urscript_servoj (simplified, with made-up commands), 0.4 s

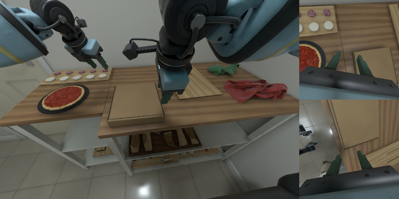R joints 145 29 -84 115 -82 96 -2, 451 -83 178, 31 0 -95, 95 -2 31, 50. L joints 135 30 -85 75 -93 79 26, 682 159 174, 43 -17 -89, -36 -93 1, 51. Torso joints 349. Base. Camera 215 -11 375, 72 -10 -68, -13 -99 0
right: servoj([2.5334, 0.5013, -1.4686, 2.0048, -1.4246, 1.6726, -0.0376])
right: rq_move(140)
left: servoj([2.3587, 0.5182, -1.4840, 1.3073, -1.6158, 1.3875, 0.4480])
left: rq_move(138)
set_torso([0.349])
set_base([0.000, 0.000, 0.0000])

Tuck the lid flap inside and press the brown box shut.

halt
